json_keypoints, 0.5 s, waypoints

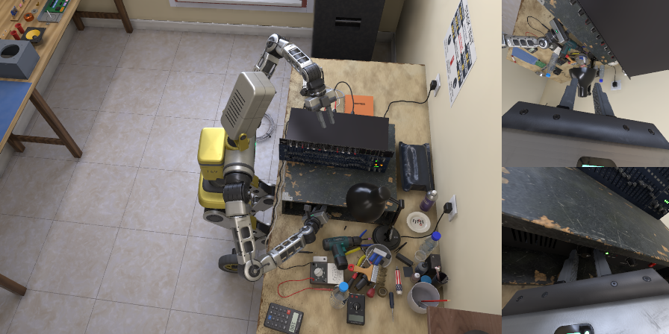R 406 -123 807, 34 86 -39, 79 -3 61, 28. L 402 45 1205, 33 -54 -77, 85 53 0, 29. Base. Camera 248 -996 2587, -8 51 -85, 100 6 -6
{"right": {"points": [365.5, -226.0, 853.6, 386.9, -122.3, 792.2, 424.8, -123.8, 821.6]}, "left": {"points": [362.4, 109.3, 1297.9, 423.3, 57.6, 1205.0, 381.6, 31.5, 1205.2]}, "base": [0.0, 0.0, 0.000]}

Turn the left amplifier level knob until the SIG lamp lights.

{"right": {"points": [354.5, -224.2, 843.5, 396.0, -122.5, 792.8, 414.8, -122.3, 818.6]}, "left": {"points": [362.5, 109.2, 1298.0, 423.3, 57.5, 1205.0, 381.5, 31.5, 1205.2]}, "base": [0.1, 0.0, 0.000]}
